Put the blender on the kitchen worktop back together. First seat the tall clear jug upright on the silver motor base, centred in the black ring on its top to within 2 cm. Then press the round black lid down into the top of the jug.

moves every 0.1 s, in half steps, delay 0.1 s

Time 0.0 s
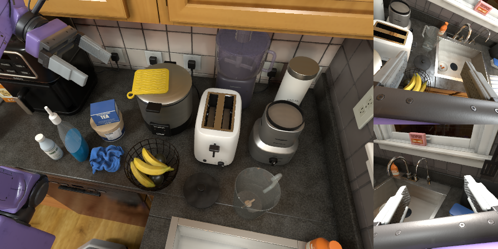C554 R461607134594520528532484406094e346651113 L443587351582550470479477405094e396581286

hold
L503500501
L517504502497502499500
L543510504496502500500e506498511
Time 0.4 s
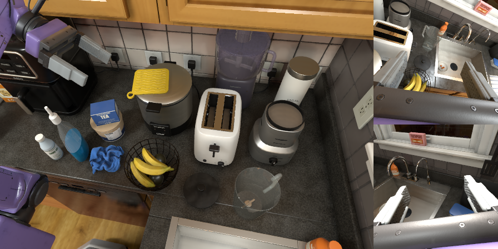C554 R461607134594520528532484406094e346651113 L443587351582550470479477405094e396581286

L575518507493504499500e508498519
L609528507493506499500e510496526
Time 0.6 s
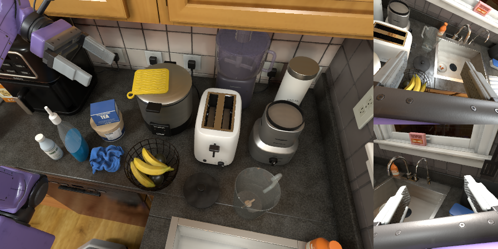C554 R461607134594520528532484406094e346651113 L446587351581549469478476405094e397581287

L637538505492508498500e515496535
L659550499494508497500e519496540
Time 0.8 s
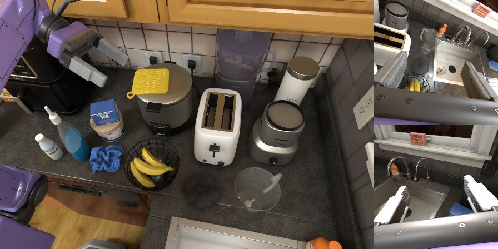C554 R461607134594520528532484406094e346651113 L455590352581548466477474406094e397580289

L675562491496506497500e521498543
L683568480502504495500e521500543
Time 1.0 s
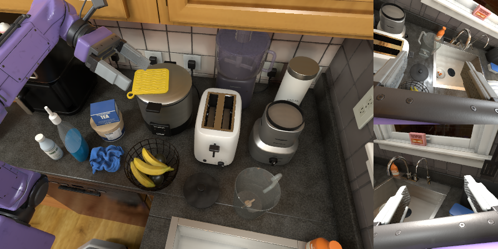C554 R461607134594520528532484406094e346651113 L468593352580547463474472408094e399580292

L680572467508504493500e519500542
L669568455511504492500e517502539
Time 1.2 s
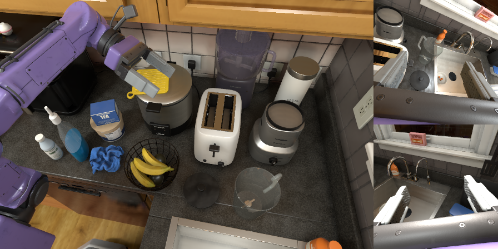C554 R461607134594520528532484406094e346651113 L483599351580546462472472408094e401580296

L651560447515504490500e515502535
L629548443515502490500e513502532
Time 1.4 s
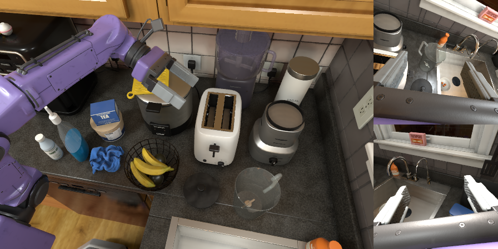C554 R461607134594520528532484406094e346651113 L497605347580546462470475408094e402580300

L605536447515502490500e509502525
L580524454513502491500e506502519
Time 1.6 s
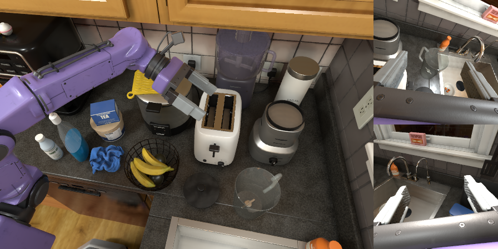C554 R461607134594520528532484406094e346651113 L507609342581545463469480407094e404580302

L552514467510502492500e503502514
hold
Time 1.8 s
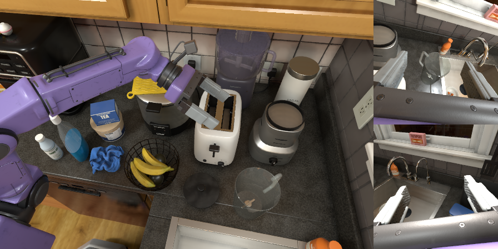C554 R461607134594520528532484406094e346651113 L514611339582545464468484407094e404580304

hold
L502498499
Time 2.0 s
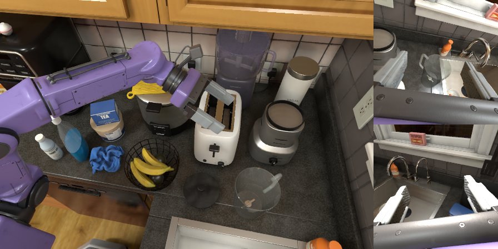C554 R461607134594520528532484406094e346651113 L516612337582544464467486407094e405581305

hold
hold
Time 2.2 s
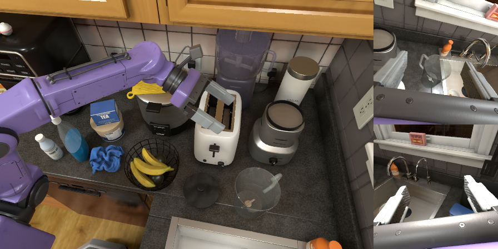C554 R461607134594520528532484406094e346651113 L516611337582544464467486407094e405581305

hold
L502502499
L508508498501500497500
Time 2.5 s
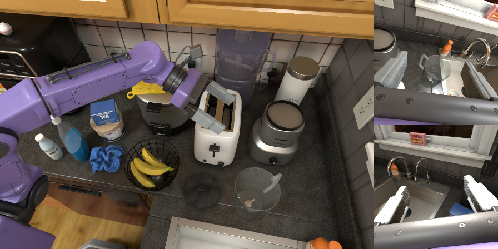C554 R461607134594520528532484406094e346651113 L516611337582544464467486407094e405581305

L521520493e508502511
L541538484501502493500e517506523
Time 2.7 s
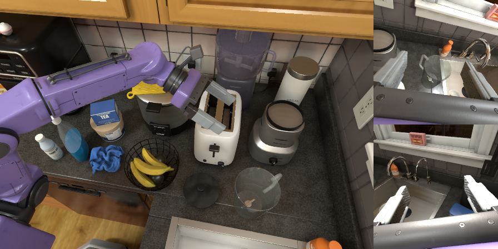C554 R461607134594520528532484406094e347651113 L517612337583544464467486407094e405581305

L562558475500502491500e526510538
L578576467500502488500e534518550
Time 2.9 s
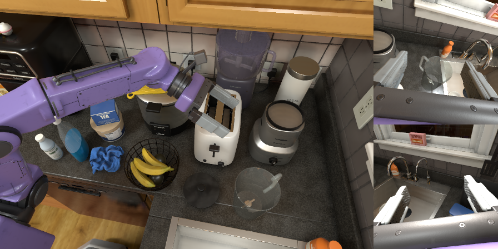C554 R461607134594520528532484406094e346651113 L520615335583542464466487407094e406581307

L589590458500500488500e541524562
L595600448501498486500e547532573
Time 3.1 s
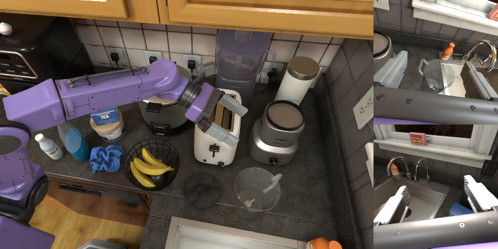C554 R461607134594520528532484406094e346651113 L526621333584540464465488407094e408582310

L593606440502496487500e549540581
L588606436503492489500e548550588
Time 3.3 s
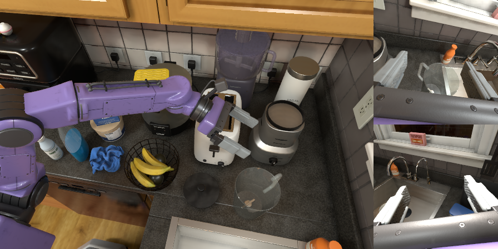C554 R461607134594520528532484406094e346651113 L534629329586537464465490407094e412584316

L576602435505488493500e544558592
L565590439505484497500e539566597
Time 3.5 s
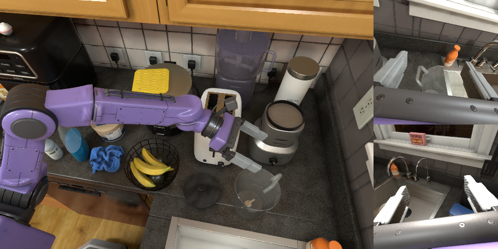C554 R461607134594520528532484406094e346651113 L542638323587535466467491406094e416588322

L549576448506482503500e533572598
L532558462508484510500e526578597
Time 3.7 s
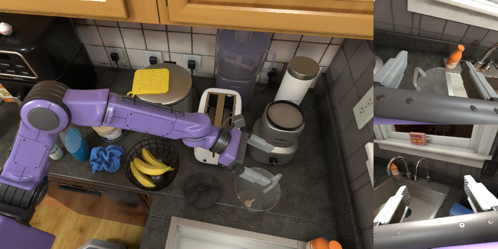C554 R461607134594520528532484406094e346651113 L547646318589534470471493405094e420593330

L515542478508486514500e515580594
L502526495506488519500e508582589
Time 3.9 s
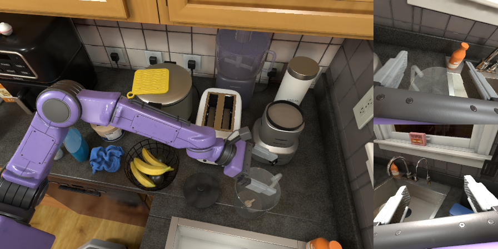C554 R461607134594520528532484406094e346651113 L550651315589538475475495403094e422599337

L490514510505490522500e500580582
L478504521505496525500e493576575
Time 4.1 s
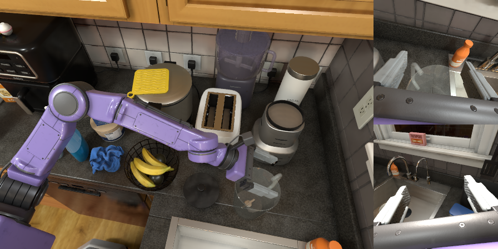C554 R461607134594520528532484406094e346651113 L550653315588542480480495402094e423605345

L470496532504500523500e486570567
L465492540501502522500e483564557
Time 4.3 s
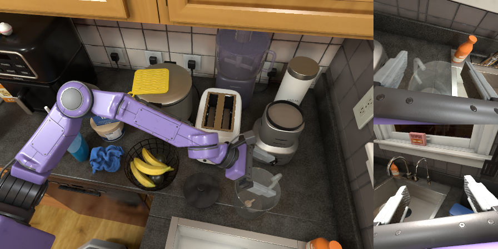C554 R461607134594520528532484406094e346651113 L548653316585549481481495402094e423612351

L465490540500504521500e483556548
L468488538498504517500e484548538
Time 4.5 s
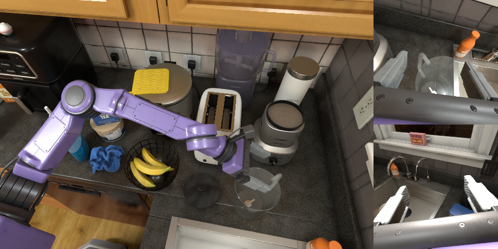C554 R461607134594520528532484406094e346651113 L546652319582554481481494402094e421617356

L475490530500504512500e488534527
L482494521499504507500
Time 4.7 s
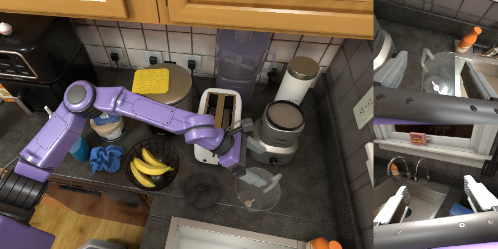C554 R461606134594520528532484406094e346651113 L543651323579558480480493402094e420621360

hold
hold
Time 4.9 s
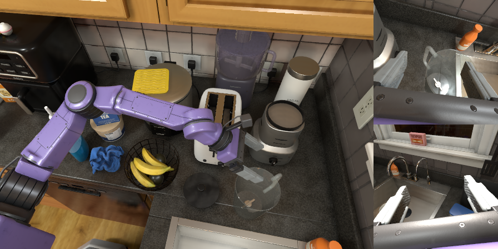C554 R461607134594520528532484406094e346651113 L541651324578559479479492402094e419624362

hold
hold
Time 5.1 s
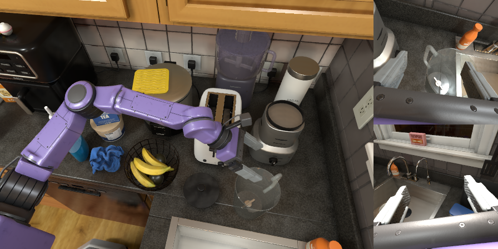C554 R461607134594520528532484406094e346651113 L541651325578559478479492403094e419624362

L506514499500500500460
L512530498500500500460
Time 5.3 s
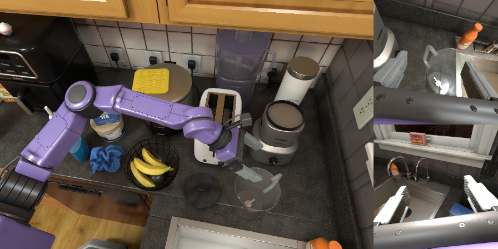C554 R461607134594520528532484406094e346651113 L541651324578559478479492403088e419624362

L522554495500500500472
L529568491
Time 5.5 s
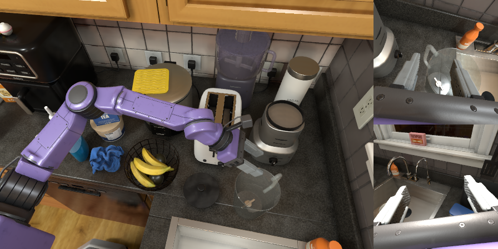C554 R461607134594520528532484406094e346651113 L542653324578559478479492403054e419624362

L529572491
L527564492
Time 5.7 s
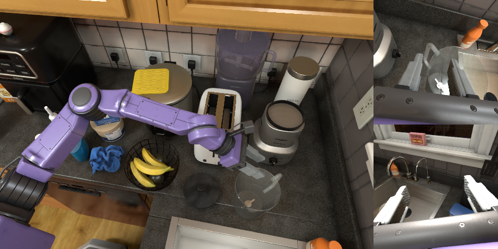C554 R461607134594520528532484406094e346651113 L545659324578559478479492403045e421625361

L519552494
L516538496
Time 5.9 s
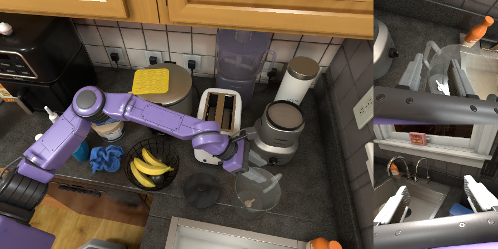C554 R461607134594520528532484406094e346651113 L547664323577559478479492403045e424626359

L509524500
hold
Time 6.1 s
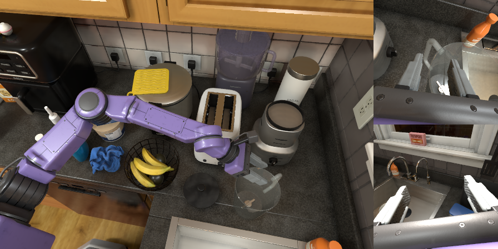C554 R461607134594520528532484406094e346651113 L548667323578559478479492403045e425627359

hold
hold
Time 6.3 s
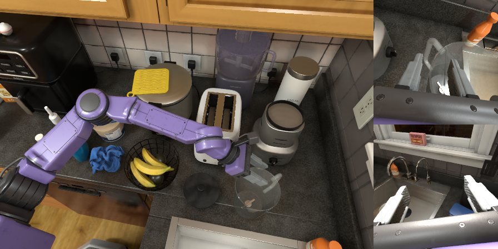C554 R461607134594520528532484406094e346651113 L549668323578559478479492403045e426628358

hold
L500500500500500500460
L500500500500500500460
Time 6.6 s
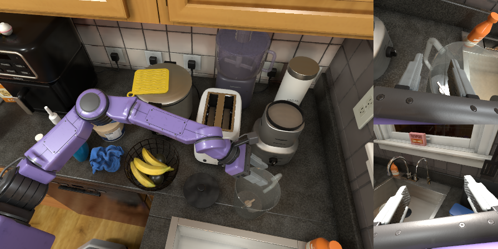C554 R461607134594520528532484406094e346651113 L549668323578559478479492403045e426628358

L500500500500500500473
L500500500
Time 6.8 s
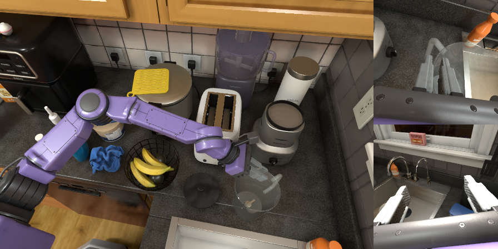C554 R461607134594520528532484406094e346651113 L549668323578559478479492403014e426628358

hold
L500500500
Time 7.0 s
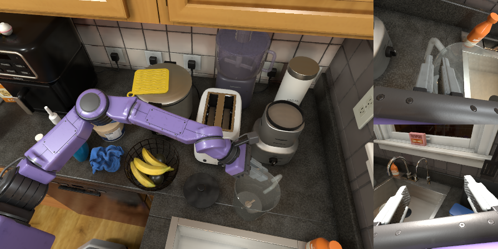C554 R461607134594520528532484406094e346651113 L549668322577559478479491403014e426628358

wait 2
L500494500502498499500
L500486500502496499500
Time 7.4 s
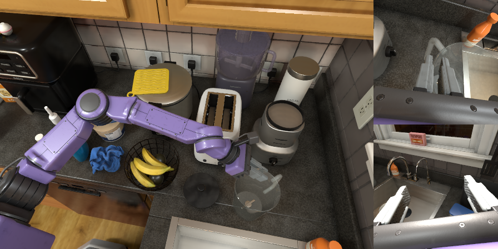C554 R461607134594520528532484406094e346651113 L549668322577559478479491403014e426628358

L501482502502488499500
L501478502502480499500
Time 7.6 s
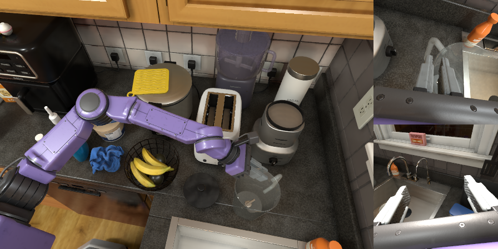C554 R461607134594520528532484406094e346651113 L549668322577560479480492402014e426627358

L498482501500470500500
L497484499498462501500
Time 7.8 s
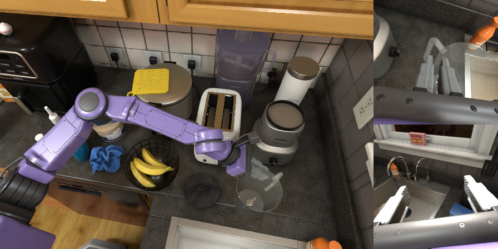C554 R462607134594520528532484406094e346651113 L549667323579560485486493401014e426626357

L495490498497456499500
L494490497497452499500
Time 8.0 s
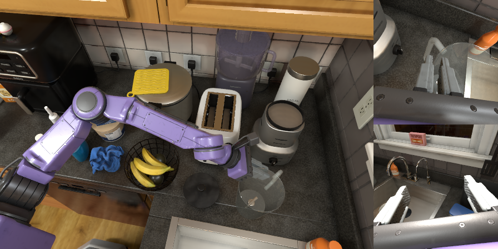C554 R461607134594520528532484406094e346651113 L549666323580560494497493400014e426623355

L494492497497452499500
L494492497497452499500
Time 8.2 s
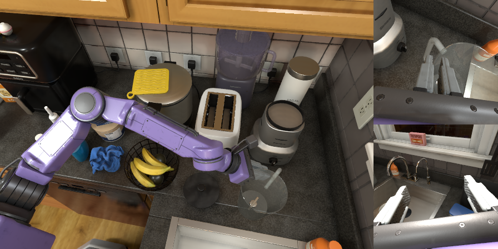C554 R461607134594520528532484406094e346651113 L549666323580560505510493401014e427619352

L494494494497452499500
L493494492497452499500
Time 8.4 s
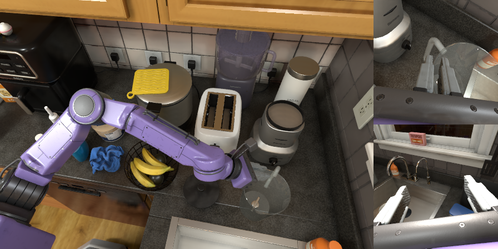C554 R461607134594520528532484406094e346651113 L548665323579559515524493403014e429617349

L494496489497452499500
L496496489497452499500
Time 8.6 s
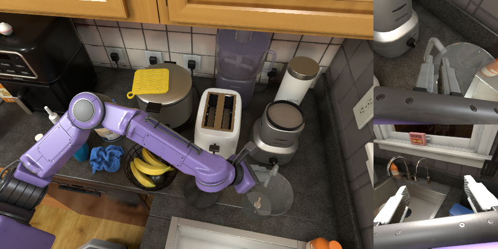C554 R461607134594520528532484406094e346651113 L548665322576560526537493407014e431614344

L495496487497452499500
L495496487497452499500
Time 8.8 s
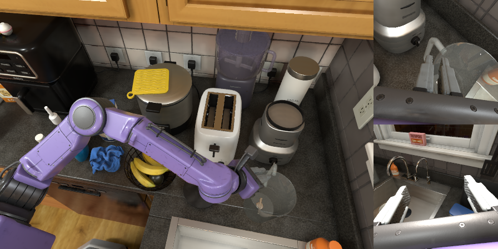C554 R461607134594520528532484406094e346651113 L548665322572560536549493413014e434613339

L496494484499452498500
L495496482499452498500
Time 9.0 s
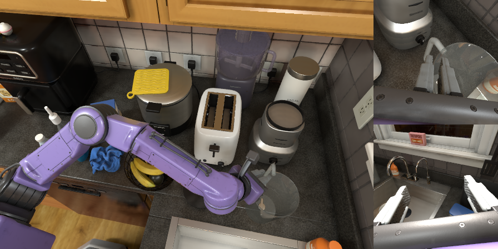C554 R461607134594520528532484406094e346651113 L548665321566560545561493421014e437612332

L497496481499452498500
L497496479499454498500
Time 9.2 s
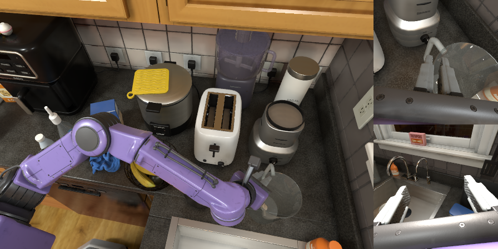C554 R461607134594520528532484406094e346651113 L548665319559560554571493430014e440612325

L498498480499458498500
L498500480498464496500
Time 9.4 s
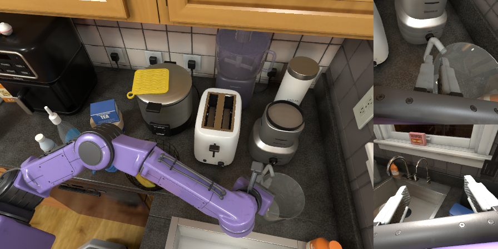C554 R461607134594520528532484406094e346651113 L548665318551560562580494440014e443614318

L499504485498472496500
L498508488498482496500
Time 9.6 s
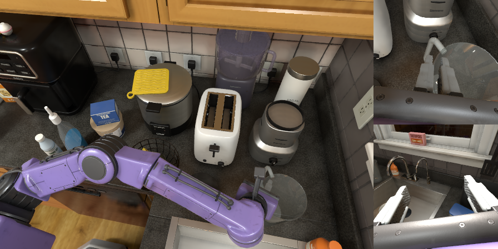C554 R461607134594520528532484406094e346651113 L548666316545560566585493448014e445617312

L499510494499490498500
L498512496
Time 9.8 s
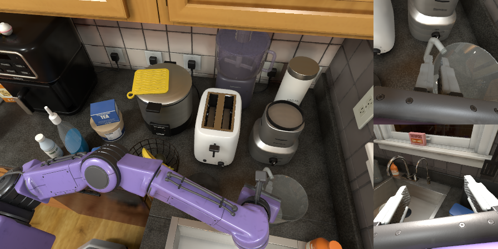C554 R461607134594520528532484406094e346651113 L548667315541560569588493453014e447620308

hold
hold
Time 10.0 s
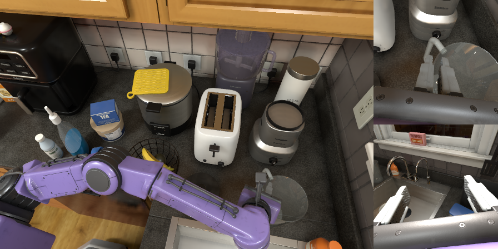C554 R461607134594520528532484406094e346651113 L548667315541560569588492454014e447621307

hold
L500502500500500500500
